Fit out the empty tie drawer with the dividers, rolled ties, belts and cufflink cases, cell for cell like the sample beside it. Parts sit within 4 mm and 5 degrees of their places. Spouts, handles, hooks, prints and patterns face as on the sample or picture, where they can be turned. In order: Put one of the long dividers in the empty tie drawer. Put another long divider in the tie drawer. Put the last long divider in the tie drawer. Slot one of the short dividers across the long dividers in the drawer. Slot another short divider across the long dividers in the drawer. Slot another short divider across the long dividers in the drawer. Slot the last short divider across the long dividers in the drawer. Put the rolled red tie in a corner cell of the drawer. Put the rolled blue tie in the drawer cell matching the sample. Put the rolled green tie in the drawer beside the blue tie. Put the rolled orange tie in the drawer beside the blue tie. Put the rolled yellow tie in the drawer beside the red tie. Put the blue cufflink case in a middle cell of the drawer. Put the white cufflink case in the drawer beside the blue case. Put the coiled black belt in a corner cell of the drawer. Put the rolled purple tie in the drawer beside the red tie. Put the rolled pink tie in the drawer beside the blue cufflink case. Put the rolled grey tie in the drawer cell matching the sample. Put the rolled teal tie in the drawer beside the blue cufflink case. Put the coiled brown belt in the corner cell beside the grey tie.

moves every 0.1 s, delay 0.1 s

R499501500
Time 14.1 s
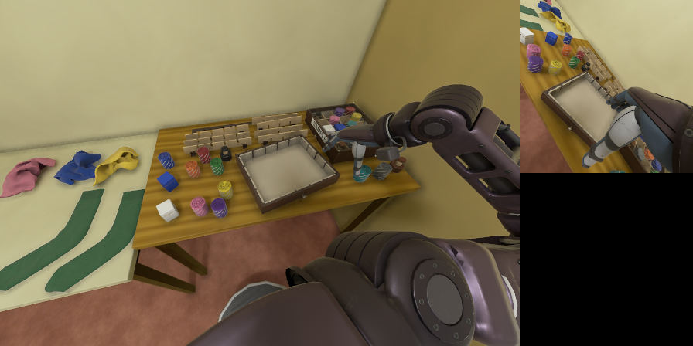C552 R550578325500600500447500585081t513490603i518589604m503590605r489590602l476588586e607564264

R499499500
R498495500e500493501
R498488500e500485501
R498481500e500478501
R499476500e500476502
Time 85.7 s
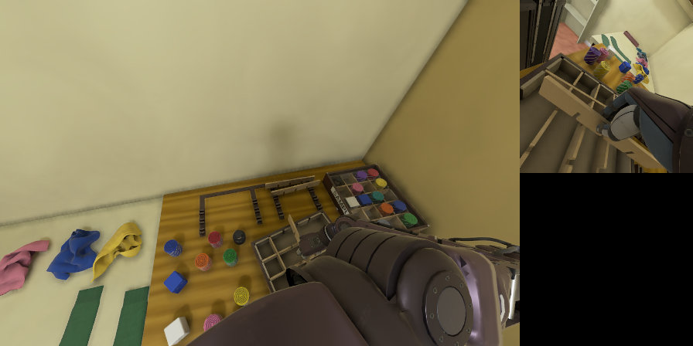C552 R540662288500600500404500473001t512532604i520545606m506546605r491536547l482535543e602582261

R499501483500487500500
R499501490499492499500
R499502495
hold
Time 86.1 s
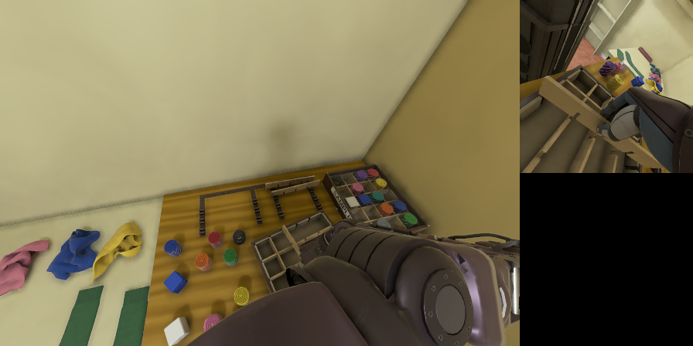C552 R541662282500600500409500457001t512532604i520545606m506546605r491536547l482535543e603580262

hold
hold
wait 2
Rt504516494m499493497
R498501501
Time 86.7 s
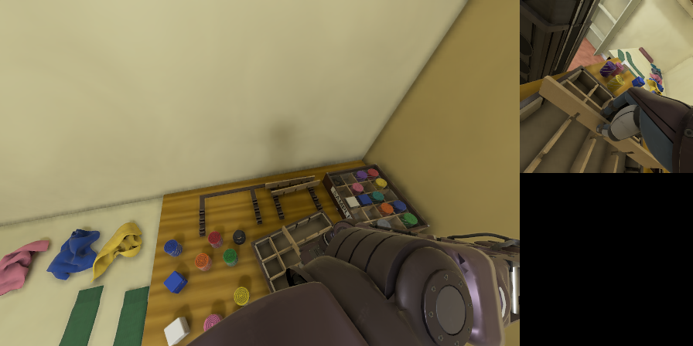C552 R541662281501600500409500458001t512532604i520545606m505546605r491536547l482535543e603580263

hold
R498501501
hold
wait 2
R498504500501501502500
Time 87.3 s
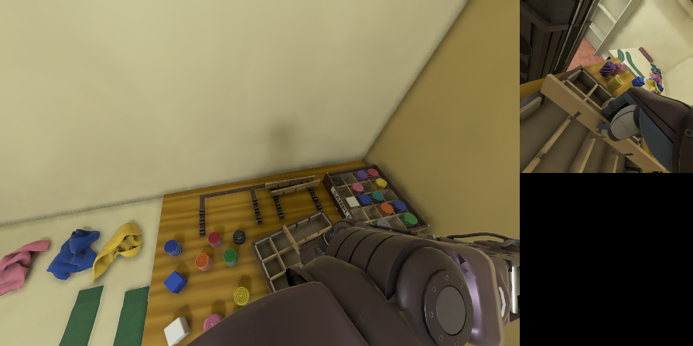C552 R540662282501600500409500458001t513532604i520545606m505546605r491536547l482535543e603580263

R499507499502502504500
R499510499502503504500
R499512499501502503500
R499513499
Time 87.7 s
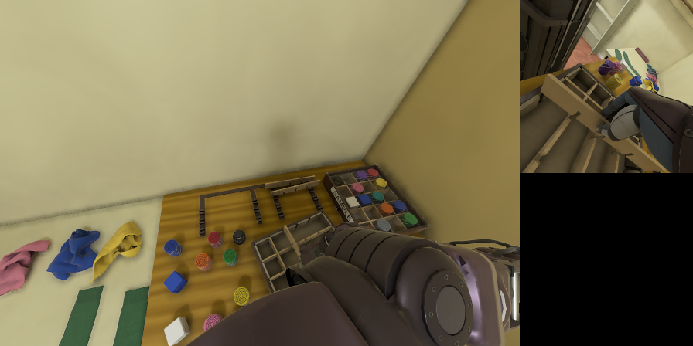C552 R540664281496600502408497460001t513532604i520545606m505546605r491536547l482535543e602581260

R499513500
R499512500
R498510501
R499507500
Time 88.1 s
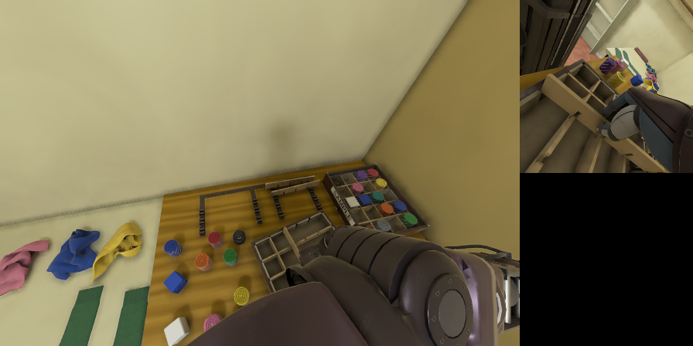C552 R540669281495600502408496460001t513532604i520545606m505546605r491536547l482535543e601585259

Rt502515494
hold
hold
R499506500t504524489i497487495m499489494l500500501
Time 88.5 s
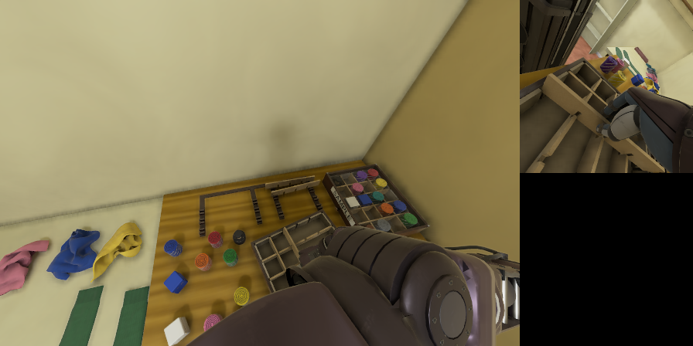C552 R540670281495600502408496460001t513532604i520545606m505546605r491536547l482535543e600586259

R499510500t506533481i495482491m499484490
R499513500t506534480
R499514500
R499515500i494482491l500500499
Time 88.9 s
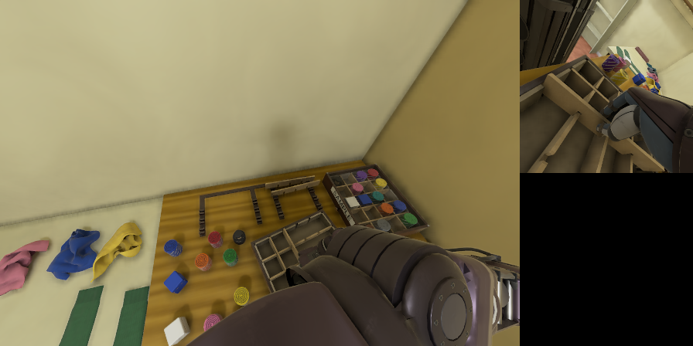C552 R540673281495600502408496460000t513533604i521544606m505545605r491536547l481535543e599588258

R499516500
R499515499
R499512500501500500500
hold
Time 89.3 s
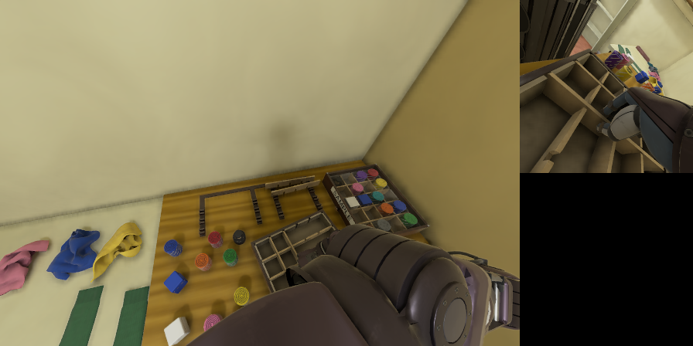C552 R540678281495600502408496460000t513533604i521544606m505545605r491536547l481535542e597592258

R499505500
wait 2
Rt502518492i496491496m500492496
R499504500t500499500i500499500m500499500
Rt500498500i501502500m500502500
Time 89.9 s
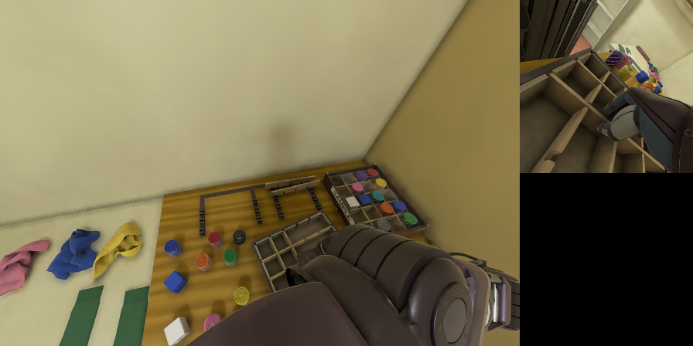C552 R540679281495600503408496460000t513532604i521545606m506545605r491536547l481535542e597592258

R499502500t500496500i501504500m499504500
R499495501499500499500t500494500i501511500m500507500r500500501l500500501
R498487501499500498500t500494500i499509499m500507500r500500503l501497503
R496478502499501497500t500498500i498504499m500504500r500499503l501499503
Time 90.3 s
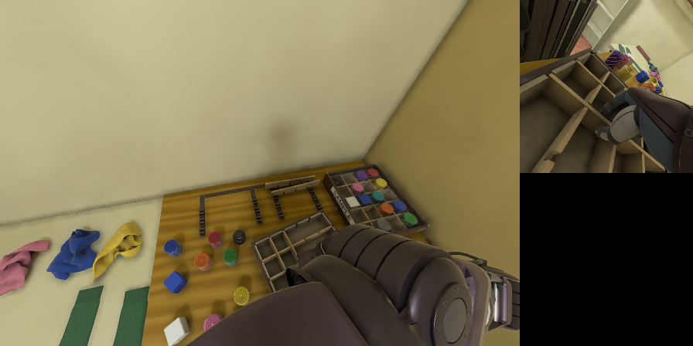C552 R540678281496600502408497460013t513526604i522552606m505551605r491536548l481535543e597592258

R492473505499503497500t500498500i498502499m500503500r500498505l501499505
R484477513499507497500i499501500r500499503
R475486521499511498500r500501503
R465495531499516499500r500500502e487522506
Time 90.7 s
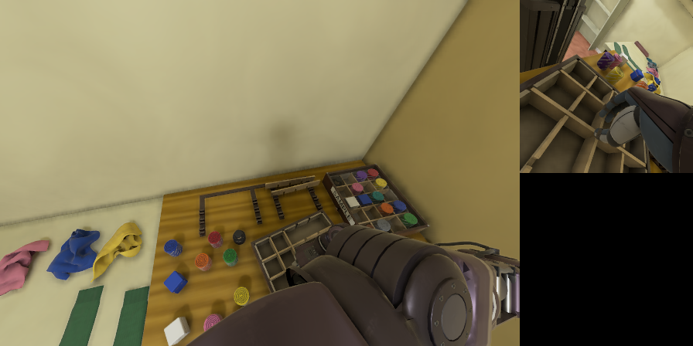C552 R537668284500600501406500466019t513524604i520555605m505555605r491534553l482533548e600587261

R458500539499520500500l500500501e479533504
R456502547500525500500l500500501e472539505
R458502551500528500500r500500501e469538506
R464502556500531500500e466536507
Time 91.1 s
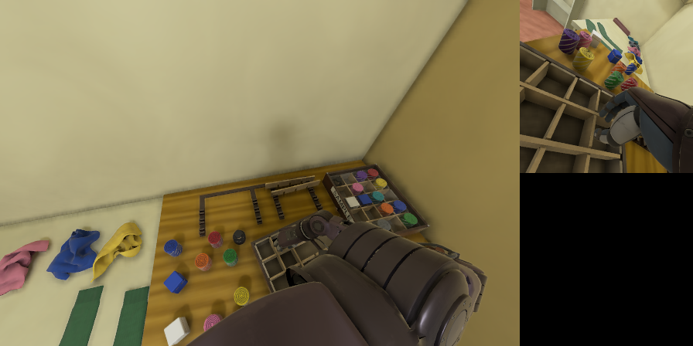C552 R521668300501600500400501494019t513523604i520555605m505555605r491534554l482533549e592599263

R472502560501532500500r500499501e463533508
R483502564501534500500
R493503565501535500500
R505503565501536500500
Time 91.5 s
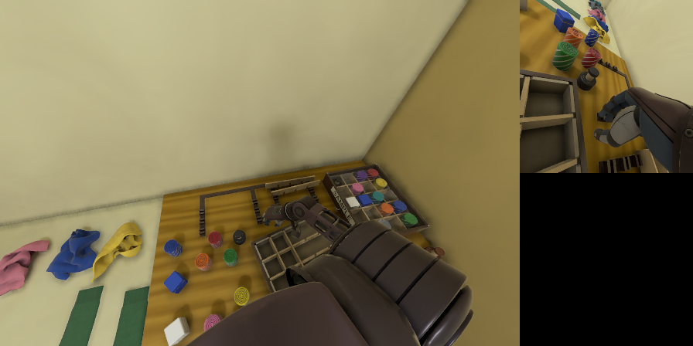C552 R512668324501600500407501537019t513523604i520555605m505555605r491534555l482533550e578612266

R515503564501535500500
R525503561501533500500
R533503559501532500500
R539502554501530499500
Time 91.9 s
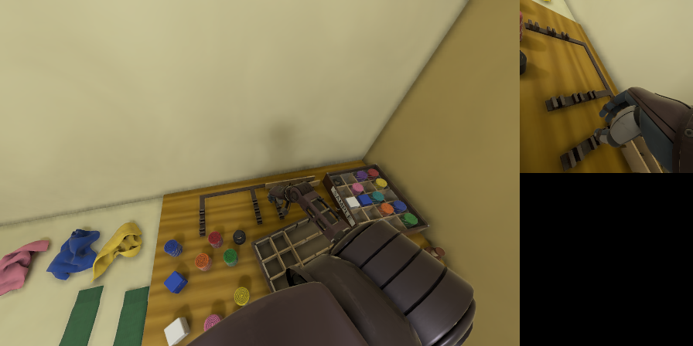C552 R518669348500600500433500575019t513523604i520555605m505555605r491533555l482533550e566618272

R541502548500527499500
R540502541500522499500
R535502533501518499500
R527502523501513499500
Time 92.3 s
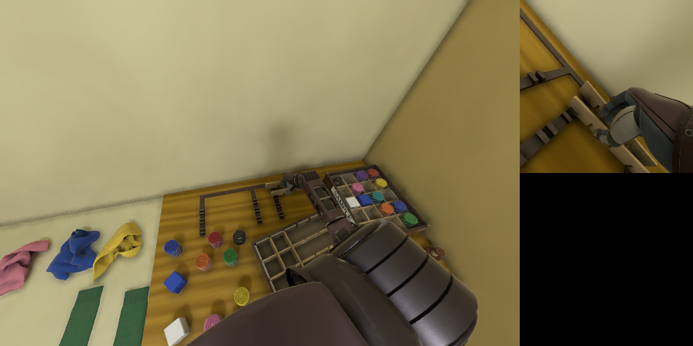C552 R533669366500600499462500593019t513523604i520555605m505555605r491533555l482533550e561618281

R518502514501508499500
R510501507501504499500
hold
R500500500
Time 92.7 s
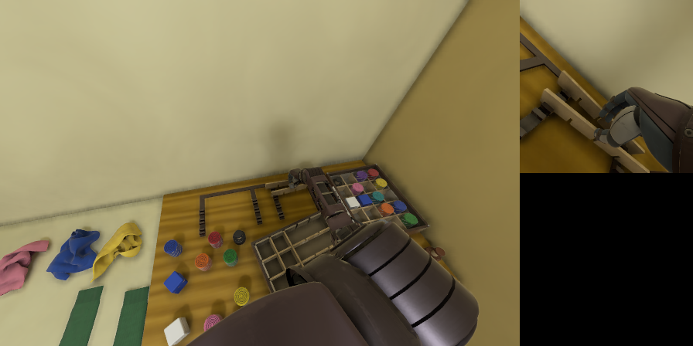C552 R540669372500600500472500596019t513523604i520555605m505555605r491533555l482533550e560617285

R499500499500500500500
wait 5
R500501499
hold
hold
hold
R500506500
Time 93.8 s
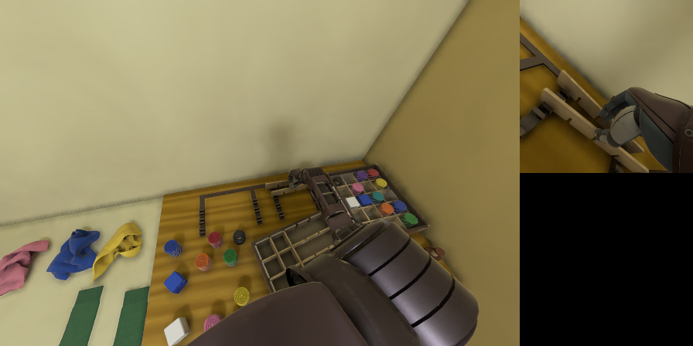C552 R540669372500600500472500596019t513523604i520555605m505555605r491533555l482533550e560617284

R500512499
R499519499
R499522500t500504500i500495500m500496500
R499519500
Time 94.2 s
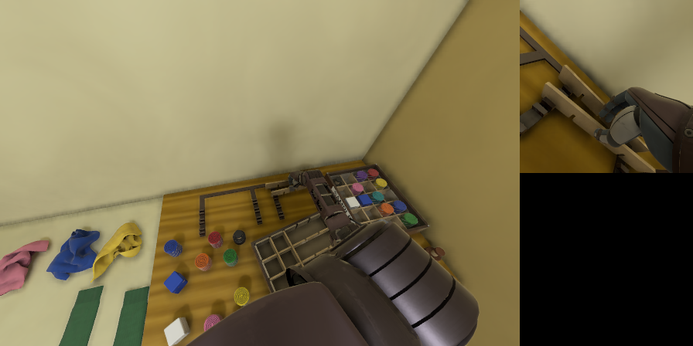C552 R540674372500600500472500596019t513524604i520555605m505555605r491533555l482533550e559617285

R500514500500500500500t500504500i500495500m500495500
R500508499t500504500i500495500m500495500
Rt500504500i500495500m500495500
Rt500504500i500495500m500495500
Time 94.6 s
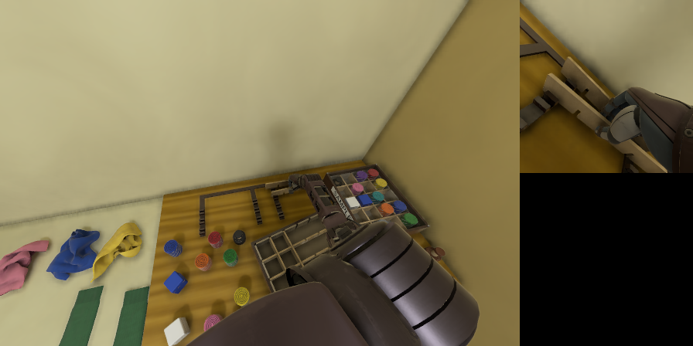C552 R540679372500600500472500596007t513529604i520548605m505549605r491533555l482533550e557617286

R499500500t500504500i500495500m500495500
Rt499500500i500499500m500499500
Rt500506498i499497499m500498499
Rt501513495i498495497m500496497r500500498l501500498
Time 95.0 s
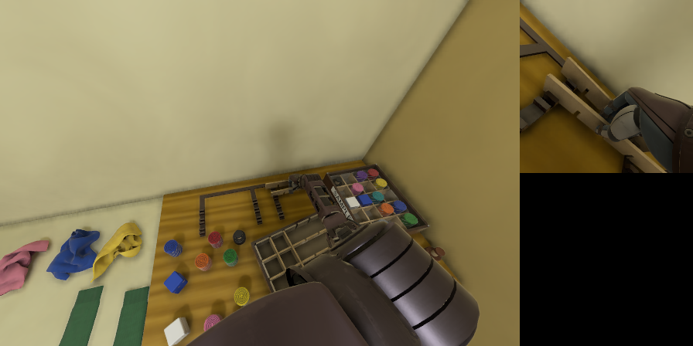C552 R540679372500600500472500596004t513529605i520546606m505546606r491533555l482533550e557618286

R500498500t502516494i498493497m499494496
R499491500r500500497
R500481499i498492497m499493497l500500498e505500496
R499470499m500493497r500500498
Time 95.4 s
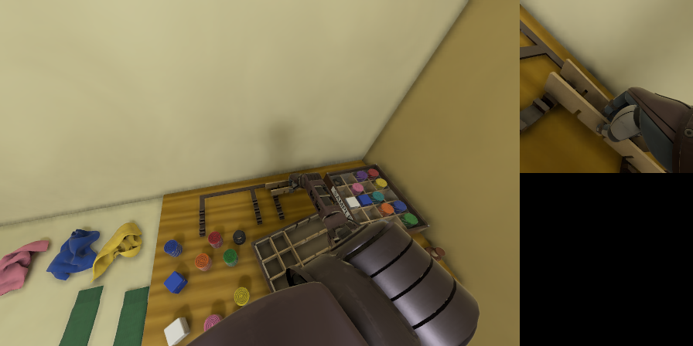C552 R540676372500600500472500596001t513532604i520546606m504546605r492533553l482533548e557617286

R500465496500498500500r500500498l500500498
R501465490500494500500
R503475482499489500500r500500498l500501498
R504485474500485500500
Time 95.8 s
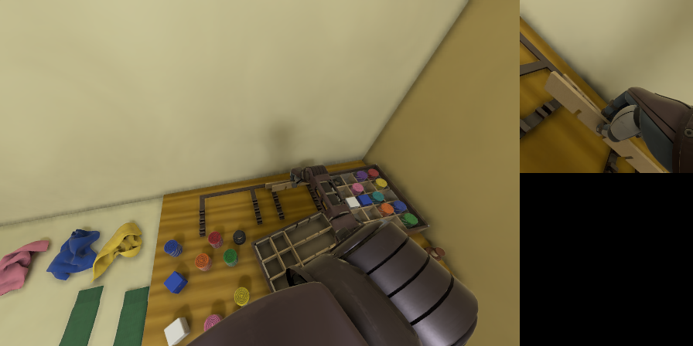C552 R541663369500600500468500595001t513532604i519546605m505545605r492533551l482533545e562617283

R506495465500480500500r500501498l500501498
R507499457500476500500
R508501454500473500500
R508502452500472500500e532482475
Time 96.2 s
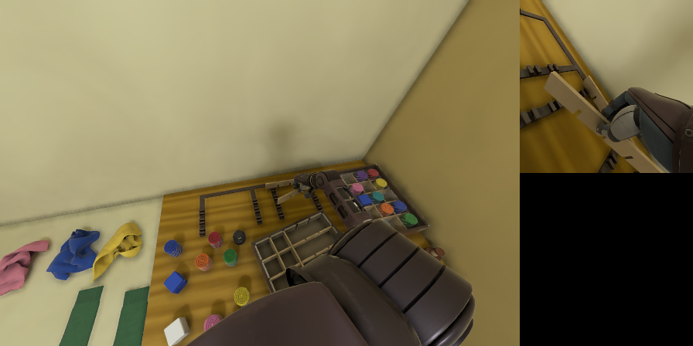C552 R543661355501600500443500582001t513532604i519546605m505545605r492534549l482535543e574613275

R508502452499471500500t501514495r500501499l500501499e529481476
R508501452499471501500
R508501452499471501500
R508502451500471500500
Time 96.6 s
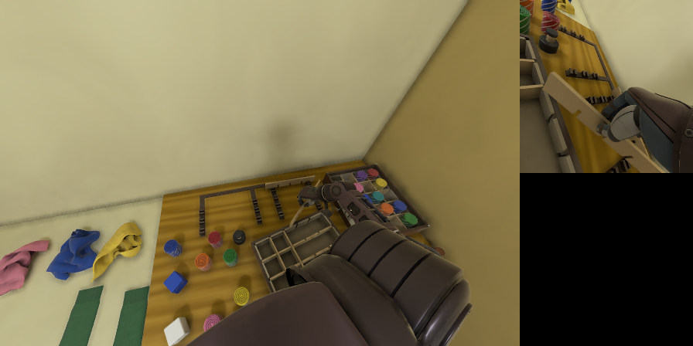C552 R546661337500600500416500554001t512532604i519546605m505545605r492535548l482535542e585606265

R508502451500471500500i499492497r500501499
R508502452500471500500
R508502452499471500500
R507502452499471500500
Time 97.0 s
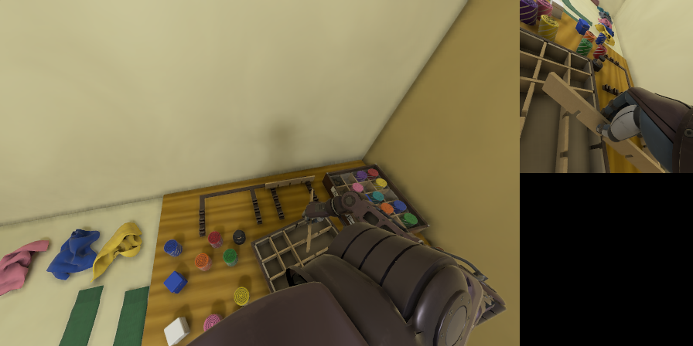C552 R550661318500600501402500517001t512532604i520545605m505545605r492536547l482536542e592599257

R507502453499472500500
R507502453500472500500
R507501457500475500500
R506501463500478500500
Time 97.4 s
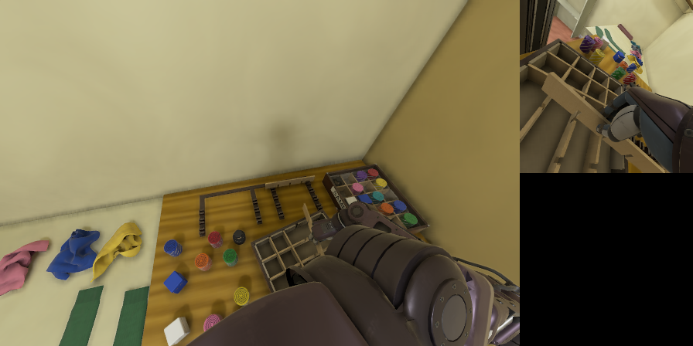C552 R553661299500600501402500479001t512532604i520545605m505545605r492536547l482535542e597592252

R504501472499483499500
R502502480499488499500
R501501489499493500500
R500501495500497500500
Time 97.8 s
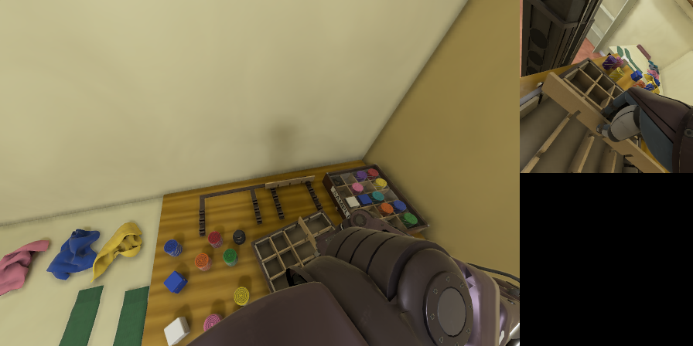C552 R555662289500600500409500459001t512532604i520545605m505545605r492536547l482535542e599588248

R499501499
hold
hold
hold
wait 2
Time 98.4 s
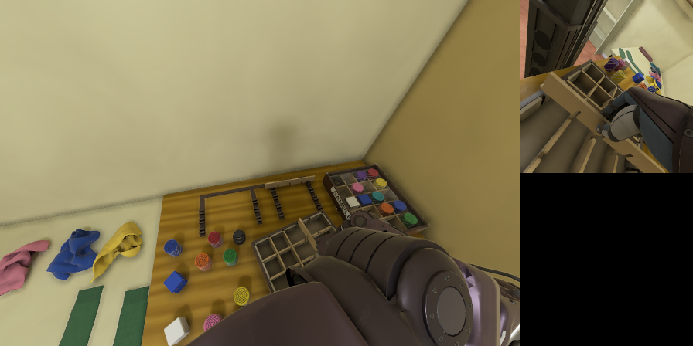C552 R555662288500600500409500458001t512532604i520545605m505545605r492536547l482535542e599587248

R498501501
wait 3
R499504501500500502500
R499507501500500504500
R499510501501500505500
R499512500501500504500
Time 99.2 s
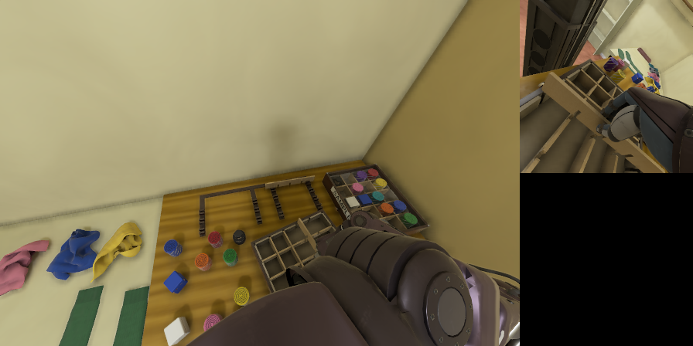C552 R555663288498600500409498458001t512532604i520545605m505545605r492536547l482535542e599588248

R499513500
R499512500
R498511501
R499510501
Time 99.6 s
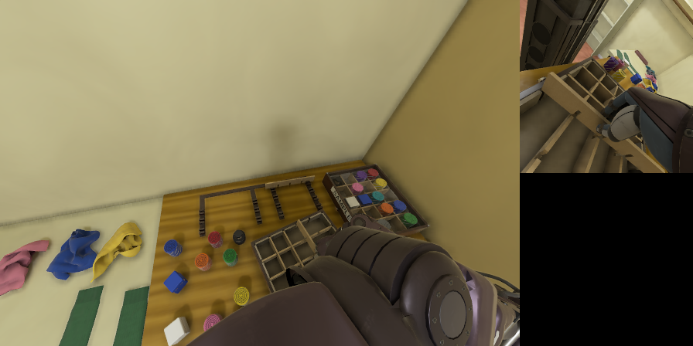C552 R555667288494600501410495458001t512532604i520545605m505545605r492536547l482535542e597591248

R499507500
R499505500
hold
hold
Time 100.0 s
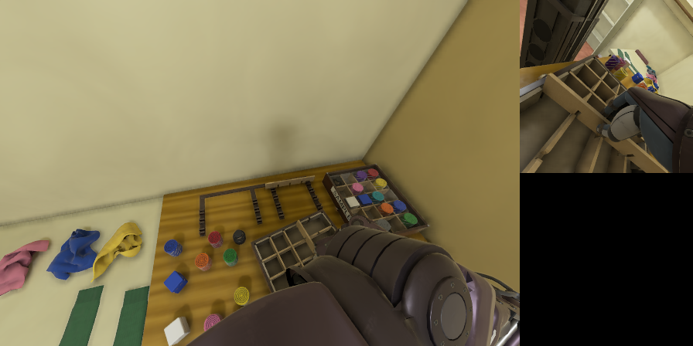C552 R555669289494600501410495458001t512532604i520545605m505545605r492536547l482535542e596593249

hold
R499505501499500498500t504522490i497488495m499488493r500500501l501499501
R499508501499500497500t505532482i496483491m499483489
R499511501499500497500i496483491
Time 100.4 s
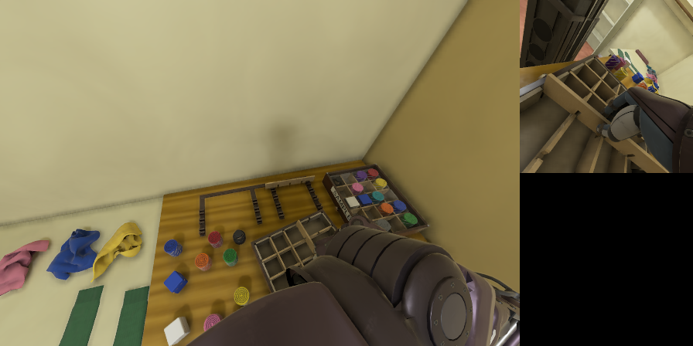C552 R555670289494600501410495458001t512532604i519545605m505545605r492536547l482535542e596593249

R499512501t505532482i496482491r499501499
R499513501i496483491l500501500
R500515501500500499500m499484491
R500518501
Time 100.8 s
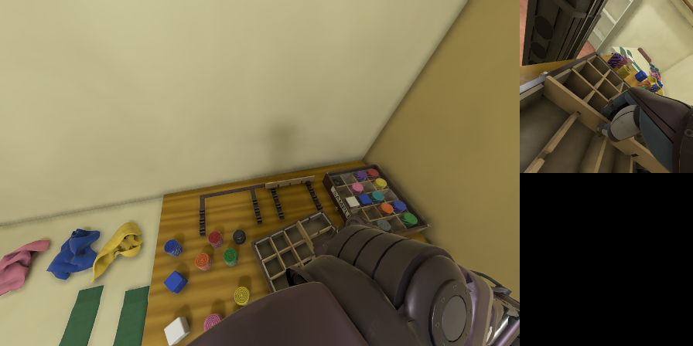C551 R555672289497600500409497458000t513532604i520544605m505545604r491536547l482535543e595594250

R500518501t505533481
R499513500
R499509500
R499506500
